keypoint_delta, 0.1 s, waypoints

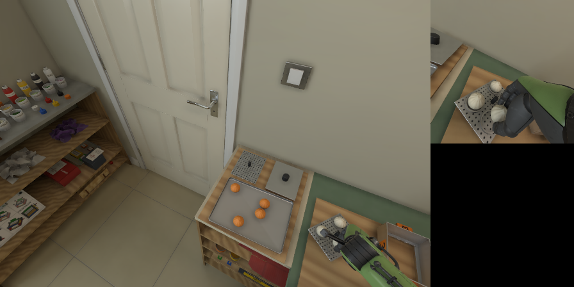R 423 752 226, 0 100 0, 74 0 67, 33, tips 15 23 125, 23 71 125, 6 71 125, -10 42 60. Base. Camera 822, 0 74 67, 100 0 0

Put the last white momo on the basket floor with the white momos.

R500524501515499505487499492t500504499i500497499m500499499r500499501 B500500500
